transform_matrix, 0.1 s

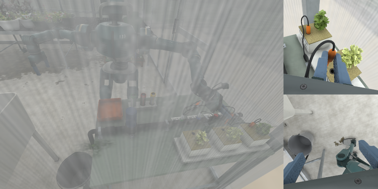R 170 -519 130, 0 0 -100, -100 0 0, 110. L 600 628 174, 43 75 -50, 87 -50 0, 13. Base. Camera 1039 164 644, -77 4 -63, 1 100 6
right matrix: -0.001 -1.000 -0.001 0.170 -1.000 0.001 0.001 -0.519 0.000 0.001 -1.000 0.130; gripper: 0.110
left matrix: 0.250 0.865 0.434 0.600 0.432 -0.501 0.750 0.628 0.866 0.000 -0.499 0.174; gripper: 0.013
base: 0.000 0.000 0.000

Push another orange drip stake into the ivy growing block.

left matrix: 0.244 0.865 0.438 0.612 0.429 -0.501 0.752 0.622 0.870 0.005 -0.493 0.171; gripper: 0.000
